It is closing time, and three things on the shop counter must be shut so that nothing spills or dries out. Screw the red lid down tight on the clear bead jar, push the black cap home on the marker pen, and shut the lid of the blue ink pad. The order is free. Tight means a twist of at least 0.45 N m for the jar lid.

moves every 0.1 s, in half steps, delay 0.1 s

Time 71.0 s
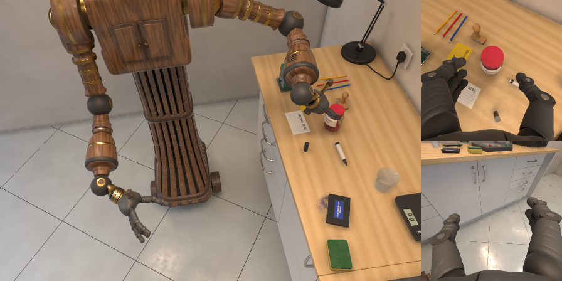C551 R430786391584533458460487409126t500428645i523572647m500572647r477593637e370744498 L595751483557573537554500416092t500555645i523446646m500446647r477446646e564698547

Rr500506495
Rt500499499
Rt500504499i500495500m500495500 Lt500495500i500505500m500504500r500504500
R500498500502500499500t500512499i500487500m500487500 L502500499496496499500t500487500i500513500m500512500r500512500
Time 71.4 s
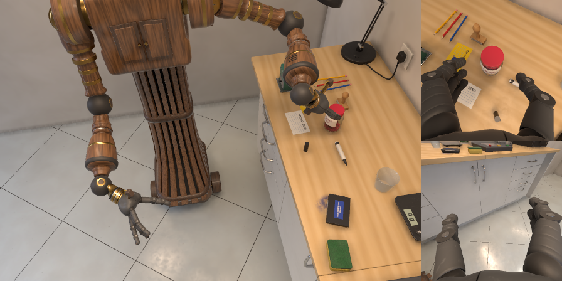C551 R430786391584533458460487409126t500425645i523573646m500574646r477602630e370744498 L595751483557573537554500416092t500555645i523446646m500446647r477446646e564698547

R500496500503500497500i500488500m500488500 L503502497491490497500r500512500
R499494503506500494500t500510500i500489500m500488500 L504502492486480494500i500512500m500512500r500512500
R499494504510500493500t500508500i500488500m500488500 L505502490479474492500i500512500m500512500r500512500
R499490504514500491500t500507500i500488500m500488500 L506504487472468490500t500497500i500512500m500512500r500512500
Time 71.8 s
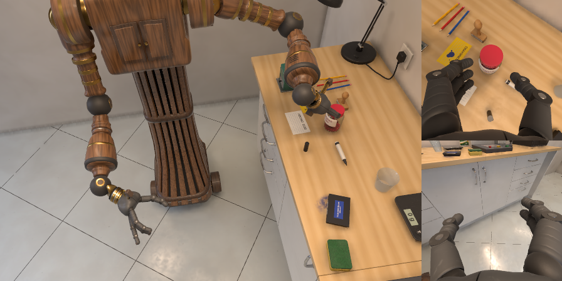C551 R430785391585532459459492409103t500437645i523559647m500559647r477602629e370744498 L596752482555575537563491423067t500544645i523460646m500459647r477459646e563698546

R500488506518502490500t500506500i500488500m500488500 L508506485467462489500t500495500i500511500m500512500r500512500
R499486509521502487500t500507500i500488500m500488500 L509506482465458490500t500489500i500505500m500505500r500505500
R499486509524500484500t500508500i500488500m500488500 L510504484467458489500t500488500i500504500m500505500r500505500
R499484509526500483500t500509500i500488500m500488500 L510504484467458489500t500496500i500501500m500501500r500501500
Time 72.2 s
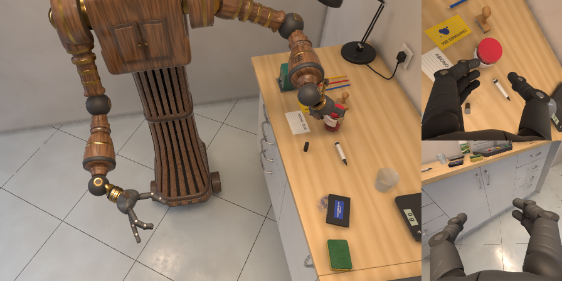C551 R429783393588530462458509410081t500444645i523544647m500544647r477602629e369744498 L598753478551579534581470449050t500538645i523471647m500470647r477470647e563699544

R499484509527500485500t500510499i500488500m500488500 L507506483468456491500t500493498i500506499m500507499r500507499
R497484509527500485500t500510499i500488500m500488500 L508506485470456491500t500496500i500501500m500501500r500501500
R497482509527500485500t500510500i500495500m500495500 L510506484470456491500t500491498i500504499m500504499r500504499
R499482509527500485500t500510500i500495500m500495500 L510504484470456493500t500482495i500508498m500508498r500508498
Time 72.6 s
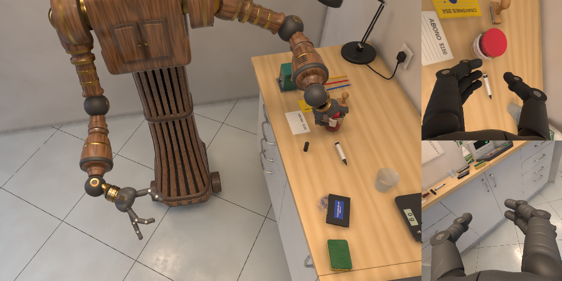C551 R429779395591527468461532414057t500455645i523530647m500530647r477602629e367744497 L600755475546583531589455487039t500531645i523474646m500474647r477474646e563700542

R501482508527500485500t500512500i500497500m500497500 L510504484470456493500t500499500i500499500m500499500r500499500
R499482509527498487500t500512500m500497500 L510506484472454492500i500496501
R499484509527498487500t500501500m500499500 L510506484473454494500
R499484509529498486500t500508498i500492498m500492498r500498502 L509504482473454494500
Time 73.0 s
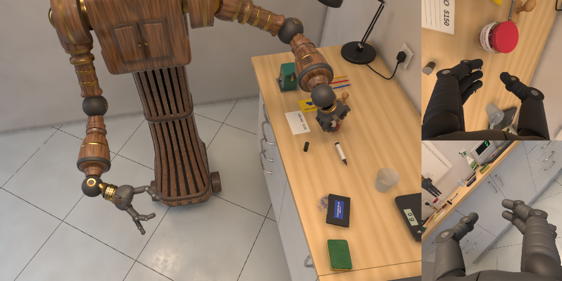C551 R429775397594523474465553423042t500467645i523527647m500527647r477602629e366744496 L602756471541587527583452528033t500526644i523475646m500475646r477475646e563701540

R499484511529498486500t500504500i500499500m500499500r500501500 L509504482473452494500t500502501
R499484509528498489500t500505500i500501500 L508506485475452493500
R499484509528498489500t500504500i500499500m500499500 L508506485475452495500
R497482509528498489500t500502500i500502500m500502500 L510506484475452495500
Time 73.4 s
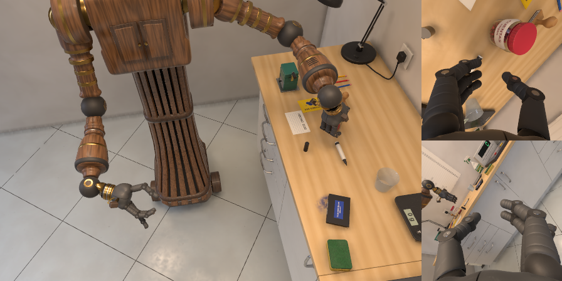C551 R429772399596519480472572437036t500471645i523525646m500525646r477602630e365743495 L604757467535590524564458565037t500529645i523473646m500474646r477474646e562702537

R499484511530496488500 L510504484477452495500
R499482509530496490500 L510504484478452497500
R499484509529496491500 L510506484479450498500
R499484509529496491500 L510506484480450498500
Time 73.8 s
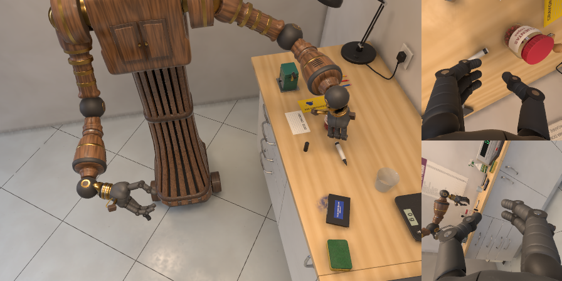C551 R429768401598516486480587454036t500472645i523526646m500526646r477601630e364743493 L606759464530593520533470590037t500529645i523473646m500474646r477474646e561703534

R499482509530496490500 L509506482480450498500
R499482509529496491500 L507506483480450498500
R499484509529496493500 L508504485480450498500
R499484511529494493500 L510504484483448499500
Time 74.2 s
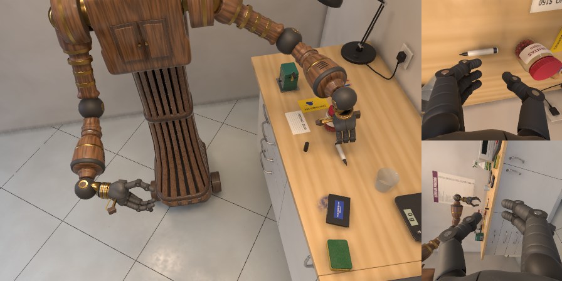C551 R428765403599511492487596475036t500472645i523526646m500526646r477601630e363742492 L608760460524596516495484599037t500529645i523473646m500474646r477474646e560704529

R499484511529494493500 L510506484483448499500
R499484509530494495500 L510506484483450499500
R499482509530494495500 L510506484484448501500
R499482509530494495500 L508508487486448502500
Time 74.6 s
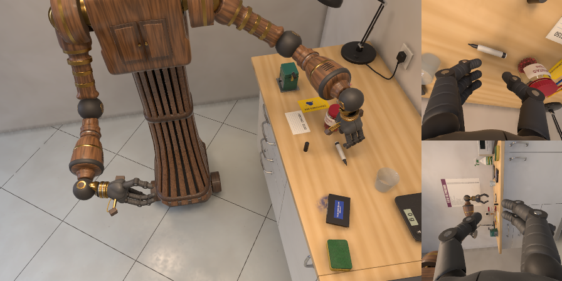C551 R428761406600508499492600497036t500472645i523526646m500526646r477601630e363742491 L610762456518598512457497590037t500529645i523473646m500474646r477474646e559705525

R499484509530494495500 L505510490486448502500
R499484509530494495500 L503512495488448502500
R499484511530492495500 L504516499488448502500
R499484511530492497500 L502518499489448504500
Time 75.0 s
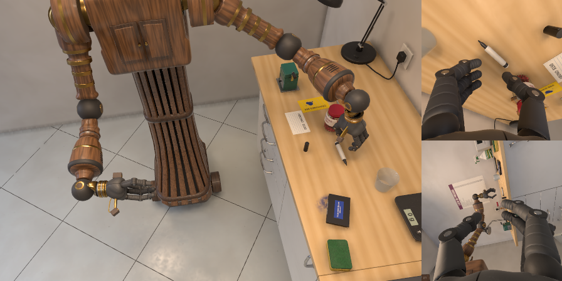C551 R428757408600503505496598520036t500472645i523526646m500526646r477601630e363741490 L611764454512599509425503566037t500529645i523473646m500474646r477474646e559705522

R499484509530492497500 L500518500489446504500
R499484509529492497500 L500520500491446505500
R499484509527492498500 L501520502491448505500
R500484506525494498500 L501520502491448505500
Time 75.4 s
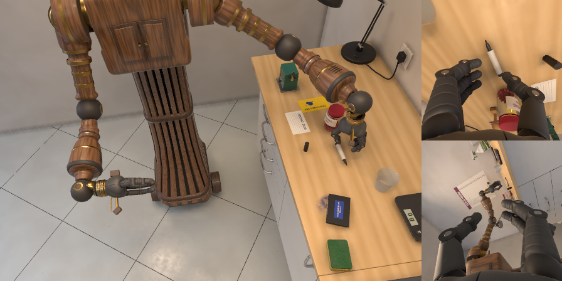C551 R428754410599499511496591541036t500472645i523526646m500526646r477601630e363741488 L611769454506600505405504530037t500529645i523473646m500474646r477474646e558705521

R500486506520494498500 L503522501493450504500
R500490506516494499500 L501524502495458506500
R499494504515496500500 L500524500495468506500
R499494504510498499500 L500522500497480503500
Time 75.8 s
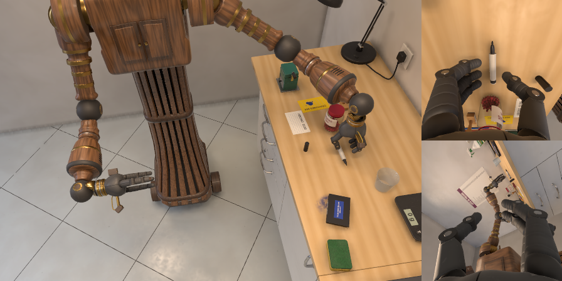C551 R428751411599497515495584555036t500472645i523526646m500526646r477601630e363740487 L611774454501600501400501495037t500529645i523473646m500474646r477474646e558706520

R499496503506498498500 L498518501498490501500
L498510501
L501502502500498500500
hold
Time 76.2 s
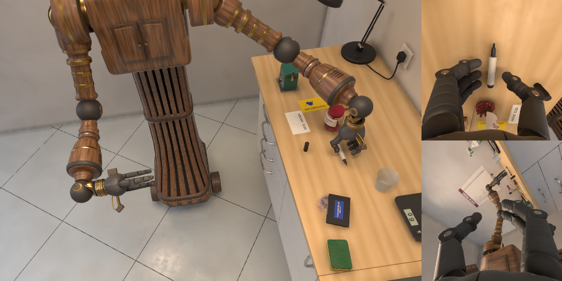C551 R428751412599495516495581558036t500472645i523526646m500526646r477601630e363740487 L611778454500600500401500488037t500529645i523473646m500474646r477474646e557707519

hold
L500504500t500496500i500504500m500504500r500503500
L500510500t500495500r500504500
L498516501i500504500
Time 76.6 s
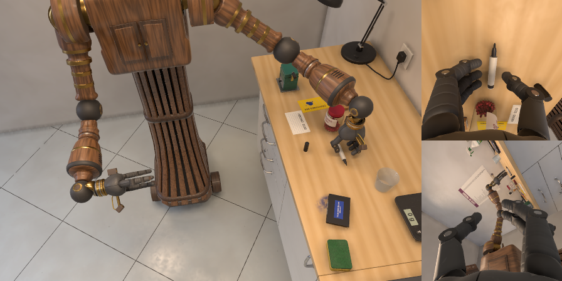C551 R428751412599495516495582558036t500472645i523526646m500526646r477601630e363740487 L611778454500600500401500488034t500527645i523475646m500475646r477475646e557707519

L500520500t500493498i500503499m500503499r500503500
L500524500t500499500i500502500m500501500
L500524500t500493498i500503499m500503499r500502499
L500518500t500501501i500500501m500500501r500500501
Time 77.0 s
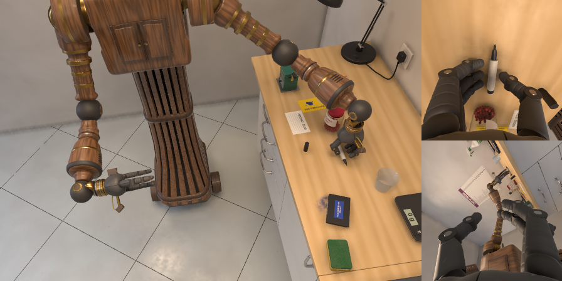C551 R428751411599495516495582558036t500472645i523526646m500526646r477601630e363740487 L611783454499600500401499488027t500522644i523478646m500478646r477478646e555708517

L500510500
Lt500503501
L499502503
hold
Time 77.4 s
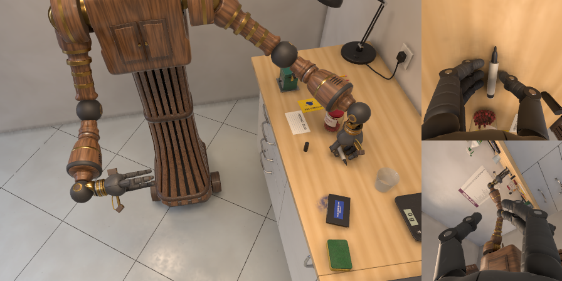C551 R428751411599495516495582558036t500472645i523526646m500526646r477601630e363740487 L611785454500600500401500488027t500523645i523478647m500478647r477478647e554709515

L500500500
hold
Lt500496500i500505500m500505500r500505500
L500498500t500495500i500506500m500506500r500506500
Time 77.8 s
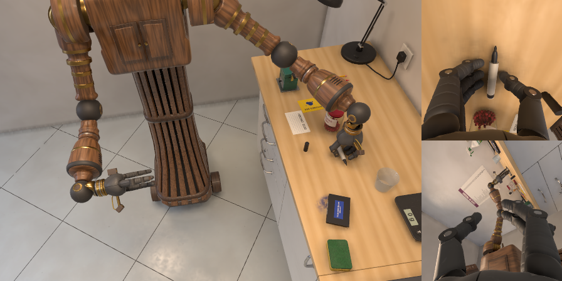C551 R428751411599495516495582558036t500472645i523526646m500526646r477601630e363740487 L611786454500600500401500488027t500523645i523478647m500478647r477478647e554709515

Lt500495500i500506500m500506500r500506500
Lt500495500i500506500m500506500r500506500
Lt500495500i500506500m500506500r500506500
Lt500495500i500506500m500506500r500506500
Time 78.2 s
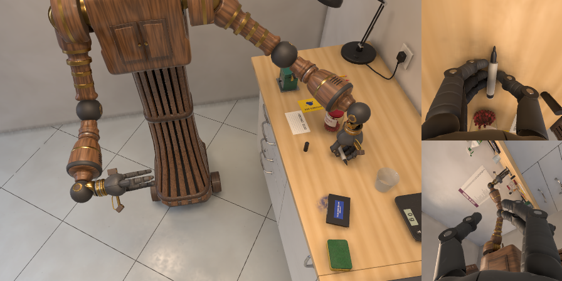C551 R428751412599495516495582558036t500472645i523526646m500526646r477601630e363740487 L611785454500600500401500488015t500518645i523485647m500485647r477485647e554709515

Lt500499499i500501499m500502499r500502499
Lt500495498i500502499m500502499r500502499
Lt500492496i500503498m500503498r500503498
Lt500490496i500504498m500504498r500504498
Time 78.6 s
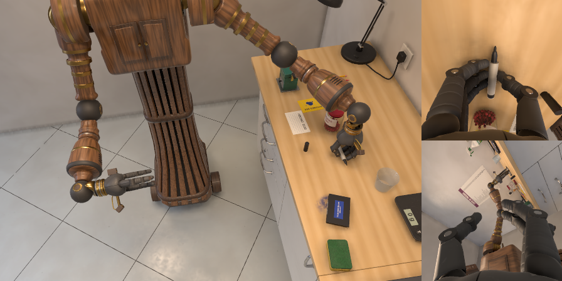C551 R428751412599495516495582558036t500472645i523526646m500526646r477601630e363740487 L611785454500600500401500488013t500518645i523486647m500487647r477487647e554709515

hold
Li500505499
Lm500505499r500505499
hold
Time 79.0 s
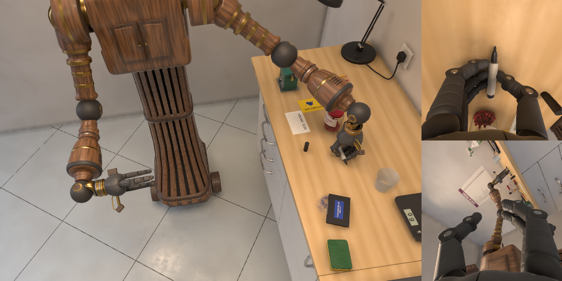C551 R428751411599495516495582558036t500472645i523526646m500526646r477601630e363740487 L611785454500600500401500488012t500517645i523487647m500487647r477487647e554709515

hold
L500486500t500488495i500506497m500506497r500506497
L498468501t500487495m500507497r500507497
L487452500500502500500
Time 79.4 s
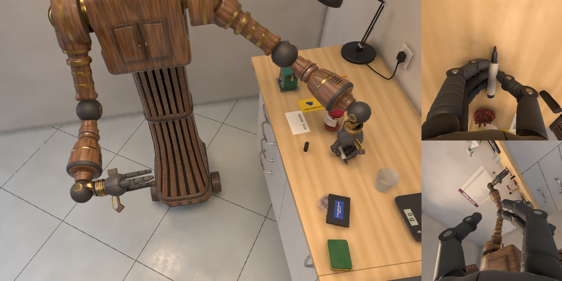C551 R428751411599495516495582558036t500472645i523526646m500526646r477601630e363740487 L611783454500600500401500488012t500517645i523487647m500487647r477487647e555709516

R501498502 L472442498499506503500t500486495i500506498
L449442493496516508500
L429450487494524513500
L409462483491534518500
